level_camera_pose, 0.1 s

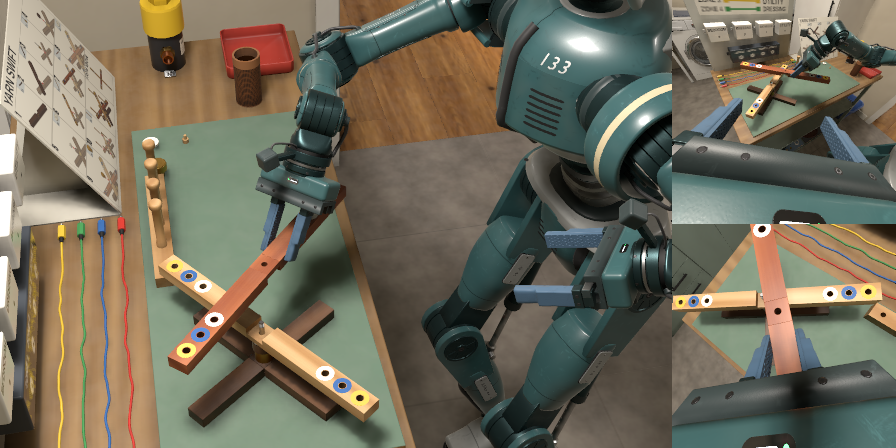R -87 1061 1073, -29 82 -50, -86 0 51, 31. L 248 891 868, -84 39 38, 45 12 88, 110. Base. Camera 1221, 0 69 73, 100 0 0
R478765518471582450414500551031 L562723467416539538545512588110 B500500500

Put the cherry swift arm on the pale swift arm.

R479765506464581455422500562000 L562723467416539538545511588110
